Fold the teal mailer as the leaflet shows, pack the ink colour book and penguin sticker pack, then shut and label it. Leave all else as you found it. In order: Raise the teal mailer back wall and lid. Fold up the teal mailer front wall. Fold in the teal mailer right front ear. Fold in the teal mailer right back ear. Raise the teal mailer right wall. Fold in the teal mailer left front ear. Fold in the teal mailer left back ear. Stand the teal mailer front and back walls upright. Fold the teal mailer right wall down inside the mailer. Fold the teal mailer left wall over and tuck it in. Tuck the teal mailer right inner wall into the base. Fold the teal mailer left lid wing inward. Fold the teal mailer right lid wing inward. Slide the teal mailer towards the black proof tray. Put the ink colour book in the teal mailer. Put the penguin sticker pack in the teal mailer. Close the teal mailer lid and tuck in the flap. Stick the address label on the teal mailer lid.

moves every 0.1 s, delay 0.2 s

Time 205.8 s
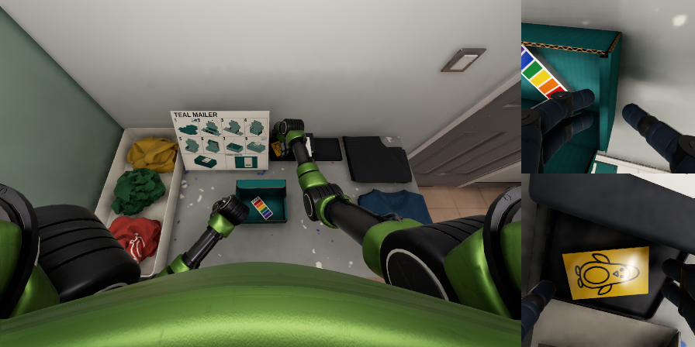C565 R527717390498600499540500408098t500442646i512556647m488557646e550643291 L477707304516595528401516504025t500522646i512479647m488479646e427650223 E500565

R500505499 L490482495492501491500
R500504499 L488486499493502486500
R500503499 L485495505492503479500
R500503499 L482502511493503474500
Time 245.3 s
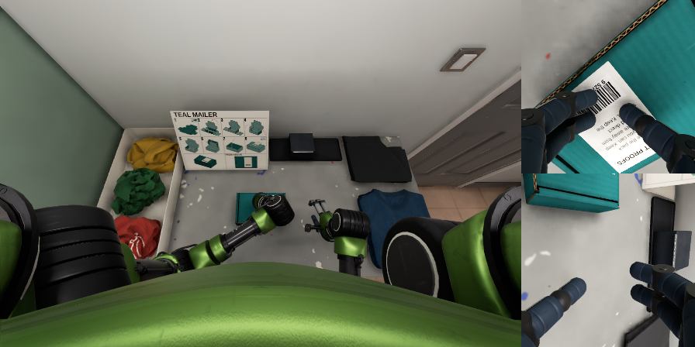C565 R554686296483576563492435576040t500471646i512528646m488528647e550635188 L506705300501600500429501571020t500520646i512482647m488482647e443655244 E500565

L491480499
L494489500500500499500
hold
hold
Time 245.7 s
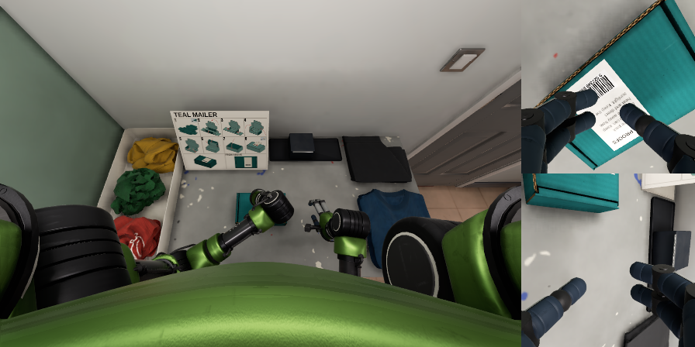C565 R554686296483575563492435575040t500471646i512528646m488528647e550635189 L504695300502600500430501571020t500519646i512482647m488482647e443655244 E500565

hold
L502506500
L502509500
L493495501500499499500
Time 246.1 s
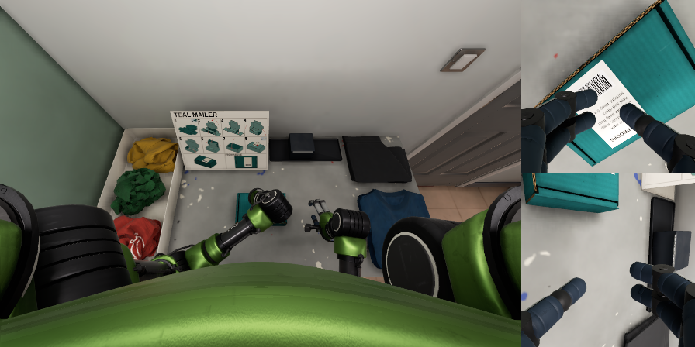C565 R554686296483576563492435575040t500471646i512528646m488528647e550635189 L503695300503600500430502571020t500519646i512482647m488482647e442655243 E500565

L482476502501498496500
L473468504501497492500
L470474505502496490500
L468484508502496489500
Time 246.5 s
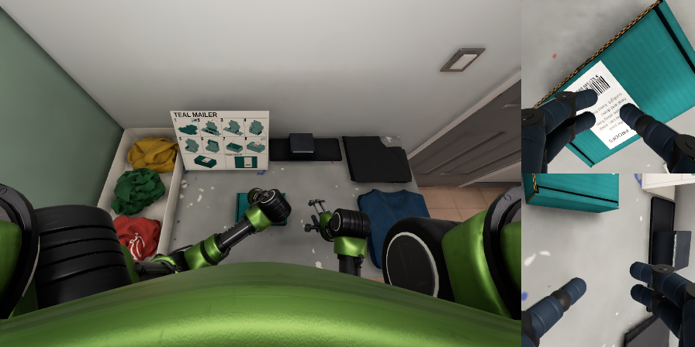C565 R554686296483576563492435575040t500471646i512528646m488528647e550635189 L501693301504600500429503570020t500519646i512482647m488482647e441655242 E500565

L467491511502496490500
L463495514502496490500
L459497516502495489500
L454497518502494488500
